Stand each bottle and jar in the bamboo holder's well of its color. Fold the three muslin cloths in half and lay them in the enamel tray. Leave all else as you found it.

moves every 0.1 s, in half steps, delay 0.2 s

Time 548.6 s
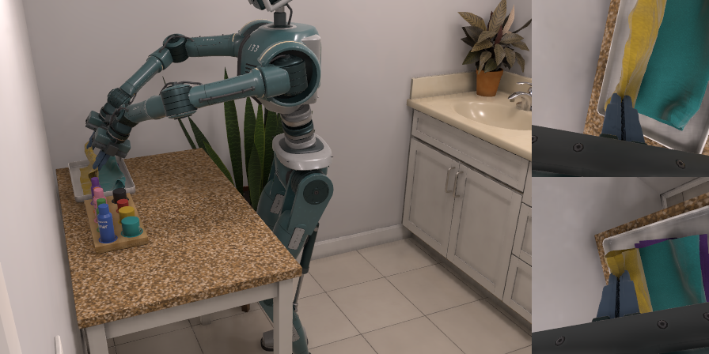C524 R343677707443582504578553532002e417599756 L361677665443582505578553532002e440606610

R521516509 L521516509
R520516507 L521516509
R520516507 L518514508
R518514508 L515514507
R515512505 L515512507
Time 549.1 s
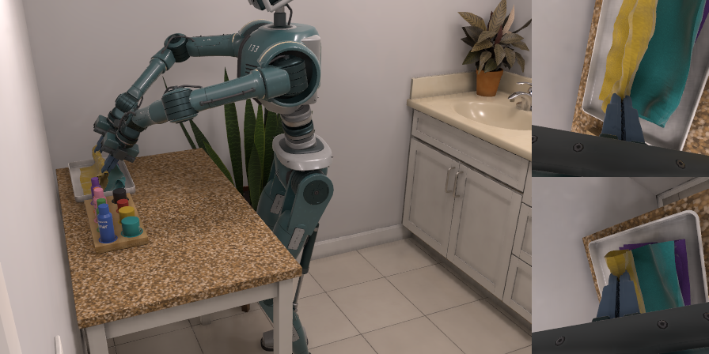C524 R348682709443582504578553532002e418599760 L367682667443582505578553532002e441609609

R512508504 L513510506
R510508505 L510508505
R508506505 L508506504
R506504504 L506504504
R503502501 Le499494503
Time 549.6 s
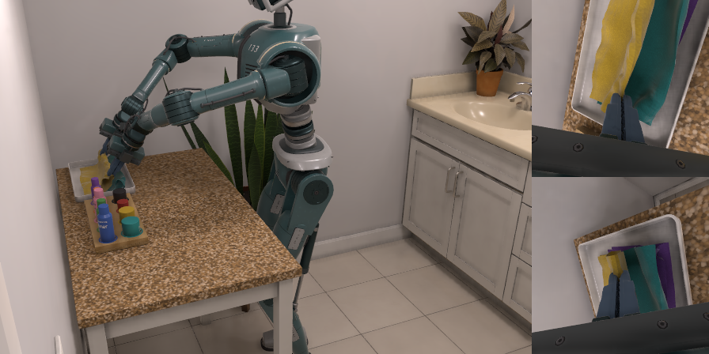C524 R352684710443582504578553532002e419600762 L371685669443582505578553532002e441611609

R502502499 L503500501
hold
hold
hold
hold
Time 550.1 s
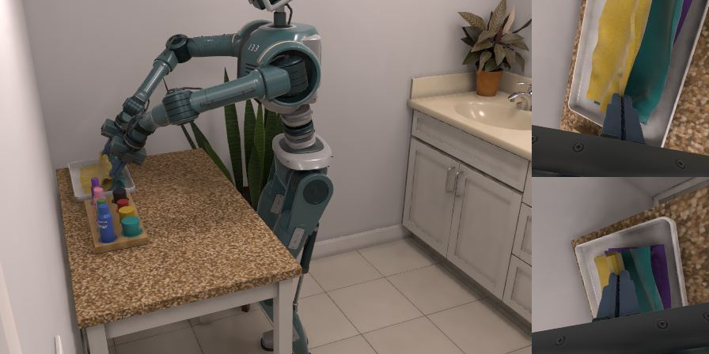C524 R353685711443582504578553532002e419600762 L372685669443582505578553532002e441610609

R503500501 L503500501
R505502502 L505502502
R508504504 L508504504
R510506505 L510506505
R513506506 L512506504
R513506506 L512506504
R510504505 L510504505
